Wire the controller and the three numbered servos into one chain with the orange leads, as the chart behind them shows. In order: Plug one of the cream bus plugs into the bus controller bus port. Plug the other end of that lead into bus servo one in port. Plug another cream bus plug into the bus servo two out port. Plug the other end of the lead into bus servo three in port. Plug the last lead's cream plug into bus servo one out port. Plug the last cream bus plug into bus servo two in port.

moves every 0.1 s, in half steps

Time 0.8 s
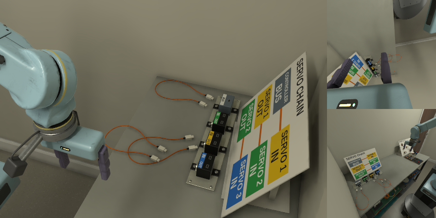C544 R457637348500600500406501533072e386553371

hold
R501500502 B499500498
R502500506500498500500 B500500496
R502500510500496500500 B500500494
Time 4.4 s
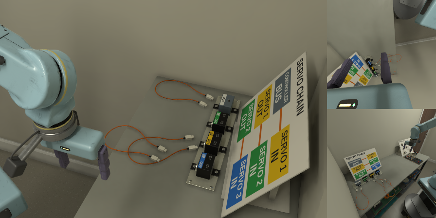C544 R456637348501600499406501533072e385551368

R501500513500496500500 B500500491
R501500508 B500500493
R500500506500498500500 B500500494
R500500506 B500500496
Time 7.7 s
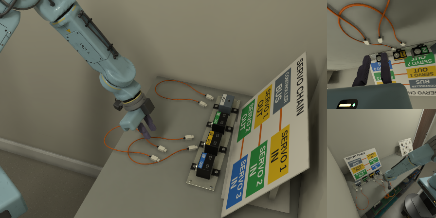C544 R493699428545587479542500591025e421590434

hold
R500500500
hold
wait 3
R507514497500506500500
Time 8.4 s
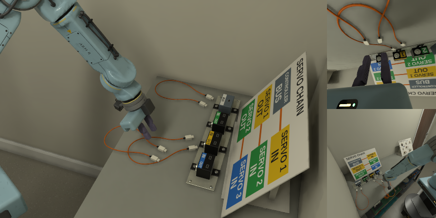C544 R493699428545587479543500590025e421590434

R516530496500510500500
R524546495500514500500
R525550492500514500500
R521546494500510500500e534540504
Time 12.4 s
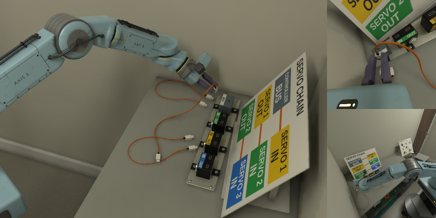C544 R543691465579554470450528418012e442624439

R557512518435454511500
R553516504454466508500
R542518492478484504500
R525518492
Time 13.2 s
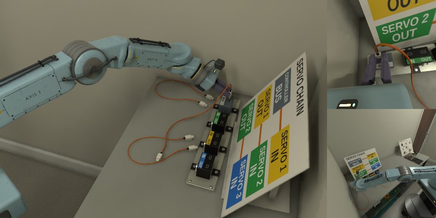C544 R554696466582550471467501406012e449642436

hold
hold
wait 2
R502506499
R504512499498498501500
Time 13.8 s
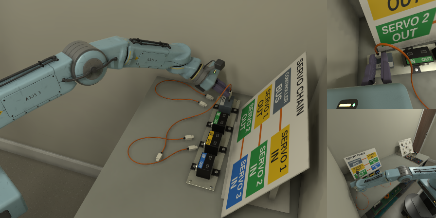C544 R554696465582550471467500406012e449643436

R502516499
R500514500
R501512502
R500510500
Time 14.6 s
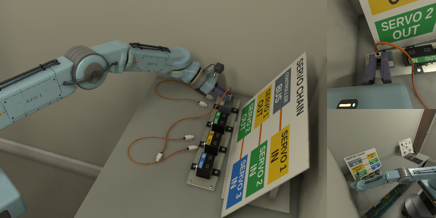C544 R554699466583549472467500406012e449647437

hold
R502522499499500503500
R502518499
R502512499
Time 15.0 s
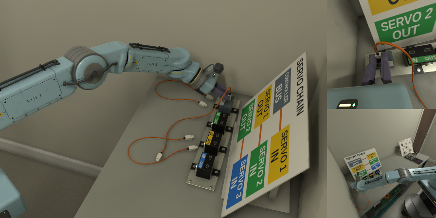C544 R554699466583548471467500406012e449647437

hold
R502510499
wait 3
R502502499
R500496500
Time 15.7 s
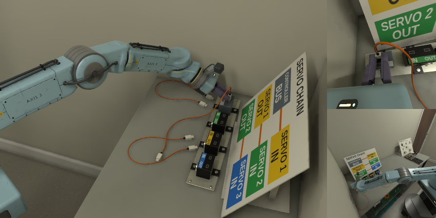C544 R554699466582549471467500406012e449646437

R502490499
R502488499
hold
hold
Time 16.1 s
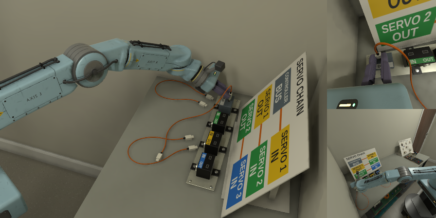C544 R554698465582549471467500406012e449645436

hold
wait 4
R500504500
R500508500
R500508500
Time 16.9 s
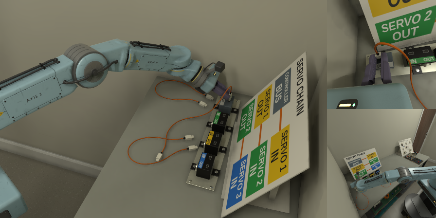C544 R554699465582549471467499406012e449645436

hold
hold
hold
R500502500501500502500
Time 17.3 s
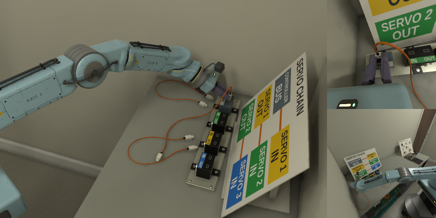C544 R554699466582550471467499405012e449646437

hold
R500504500501500502500
R500506500
R500508500
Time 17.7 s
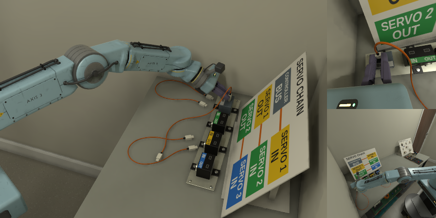C544 R554699466582550472467500406012e449646436

R500508500
R500512500
R500516500
R502520499
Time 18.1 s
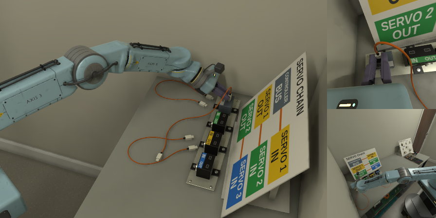C544 R554699466582550472467500406012e449647436

R502524499
hold
hold
R500510500
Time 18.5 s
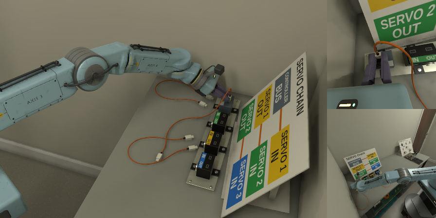C544 R554701466582550471467500406012e450648436

R500504500
R500502500
R500500500
hold
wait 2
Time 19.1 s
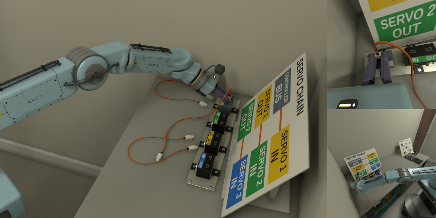C544 R554701466581551472467500406012e450647436

R500500500500500500510
R500500500500500500506
hold
hold
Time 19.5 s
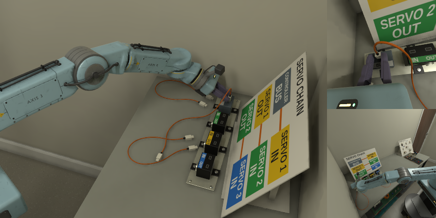C544 R554701465581551472467500406018e450647436

R496498501
R488492503
R473482507
R456470513
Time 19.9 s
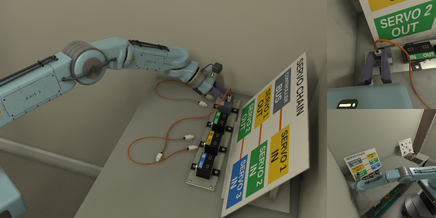C544 R551699466581551472467500405018e448641438

R441464515507514506503
R427464512516536513500
R422474495523552519500
R422488467523558519500
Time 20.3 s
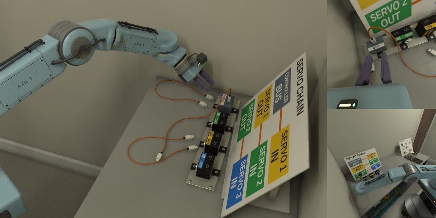C544 R536692468570560461447506415021e442630441

R427498443520562518500
R435506434517562515500e508468477
R439508430513562512500
R438508426511566511500
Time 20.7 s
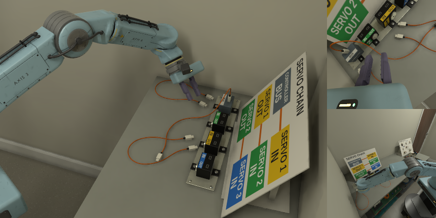C544 R522692454541572444415508448021e442621437

R437508428506566510500
R439508428502566510500
R439512430497566510500
R442516431495566509500
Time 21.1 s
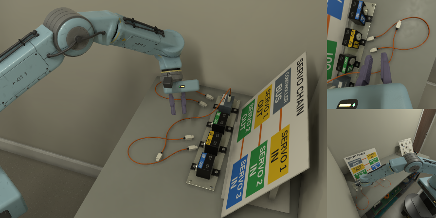C544 R508694438506575435400503494021e445618433

R450526440492560507500
R462534453491552506500
R477534468491536506500
R488526481495518504500
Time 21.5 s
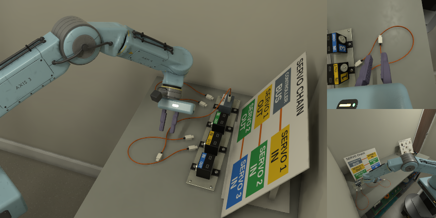C544 R500700428478571433405500531021e449622430

R496516491
hold
hold
hold
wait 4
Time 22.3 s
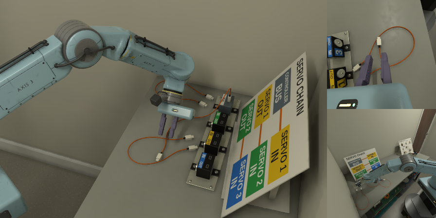C544 R500702427476571433406499533021e450624430

R495508487500504500500
R490518474499508498500
R487528462499510498500
R484534461500510500500
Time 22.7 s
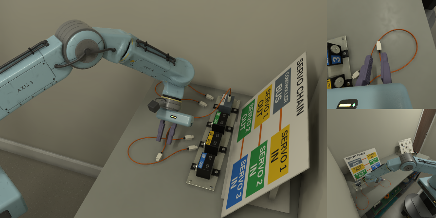C544 R498706422474571434407500537021e451623428

R487534467
R491526478
R496518489
R498512494
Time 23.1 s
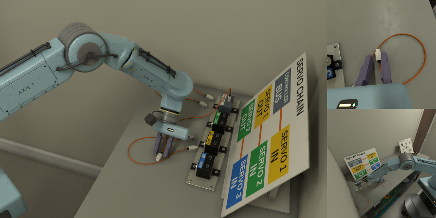C544 R496712417472571435408500540021e453624426

R499506498
hold
hold
R502500499500500500479
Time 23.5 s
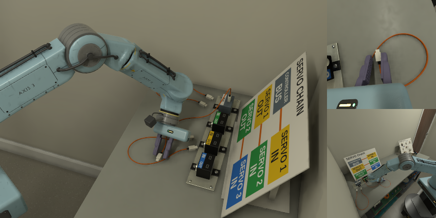C544 R496713416472571435408500540021e453624426

hold
R500500500
hold
hold
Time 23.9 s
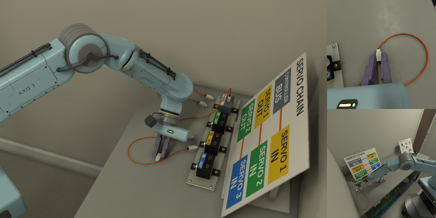C544 R496713416472571435408500540012e453624426

hold
R500492500
R500480500500502496500
R504458500500510472500
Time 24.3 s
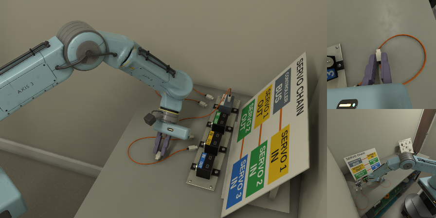C544 R496710416474572436409503541012e452622425

R510442503498520447500
R519434510501530426500
R534438514506534418500
R552452522512536418500
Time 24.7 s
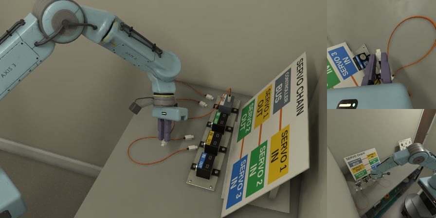C544 R502696419503581441435546561012e442605428

R567466531518540417500
R575480537526540420500
R578488538533540422500
R577492536541540425500
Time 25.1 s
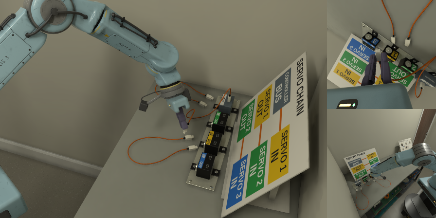C544 R518692427535582454489552585012e436603433

R579494535546538428500
R580500526552536432500
R578506518553532440500
R565514502543522457500
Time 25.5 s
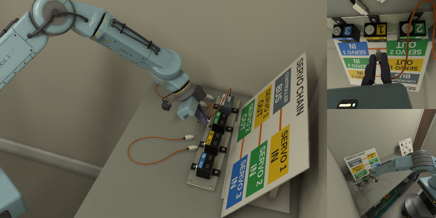C544 R535692432563573472529512595012e434609439

R548520491528512474500
R528524489513506488500
R515524494
R506518498
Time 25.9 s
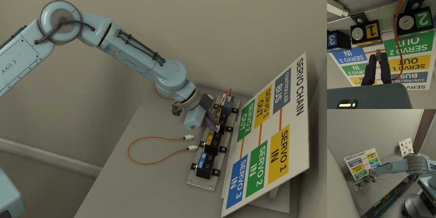C544 R540697430567570475533501594012e438616440

R502512499500500500500
hold
hold
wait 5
R501502497502500499500
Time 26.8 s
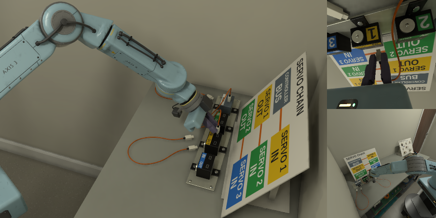C544 R540698430567570476533501594012e438617440

hold
R501504497
R499506498
R500506500
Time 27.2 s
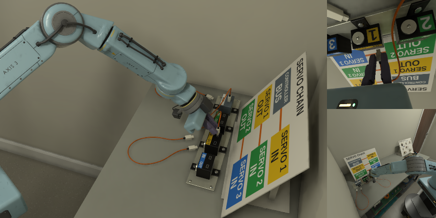C544 R540699430567570476534500594012e438618440

R500506500500498500500
R500506500
R500506500
R500506500
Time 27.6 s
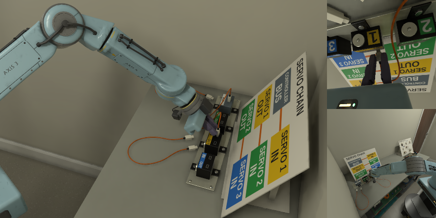C544 R540700430568570477533500595012e438618440

R500508500
R500510500
R500514500
R502516499
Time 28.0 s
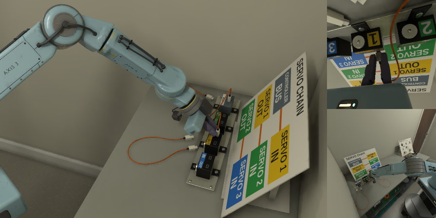C544 R540701430568569476533500595012e438619440

R502518499
hold
hold
R500506500
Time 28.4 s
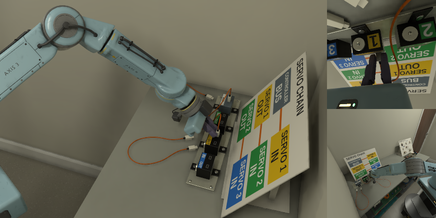C544 R540702430568569476533500595012e439620441

R500502500
R500500500
R500498500
hold
hold
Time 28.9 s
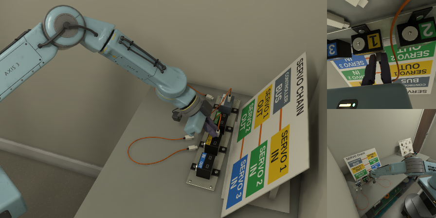C544 R540702430567570477533500595012e439619440

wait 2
R500500500500500500510
R498500501500500500506
R493496505
R484490509
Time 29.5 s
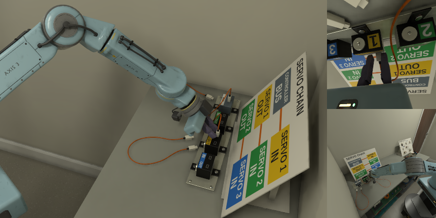C544 R540701430567570477533500595018e438619440

R465476516
R446466522500494504507
R429464522500474515500
R418468520500454526500
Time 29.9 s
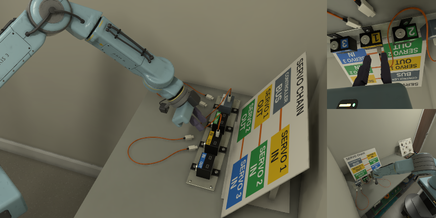C544 R529695434566573482525502597025e431607440

R411484508501442530500
R412506496502440527500
R441530493504446520500
R474546500504456516500
